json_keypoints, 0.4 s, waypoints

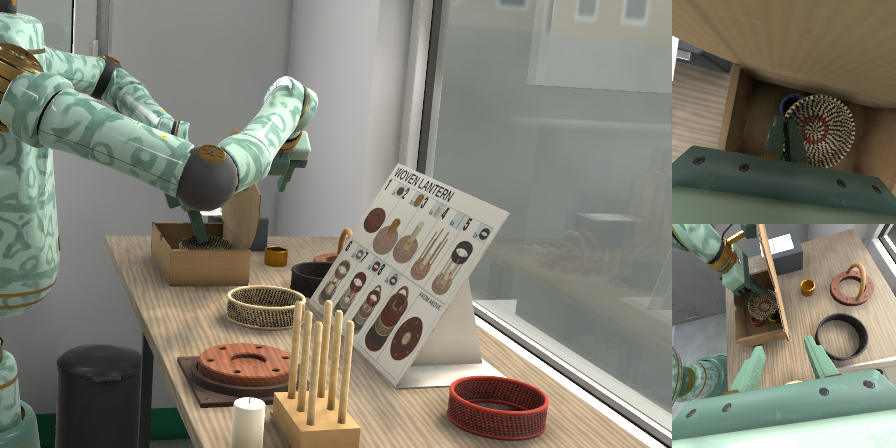R 502 -18 215, 1 66 -75, 100 0 1, 55. L 442 227 59, 34 1 -94, 2 -100 0, 4. Base. Camera 53 -1768 535, 31 93 -21, 95 -30 8
{"right": {"points": [501.8, -96.9, 305.4, 465.0, -17.9, 214.7, 540.0, -17.7, 215.5]}, "left": {"points": [401.5, 225.9, 171.7, 442.3, 214.8, 58.7, 441.9, 239.3, 58.8]}, "base": [0.0, 0.0, 0.000]}

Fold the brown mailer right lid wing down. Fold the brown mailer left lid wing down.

{"right": {"points": [502.0, -96.8, 305.2, 465.2, -17.9, 214.6, 540.1, -17.7, 215.4]}, "left": {"points": [400.0, 226.7, 177.7, 441.0, 207.9, 64.8, 440.8, 246.4, 64.9]}, "base": [0.0, -0.1, 0.000]}
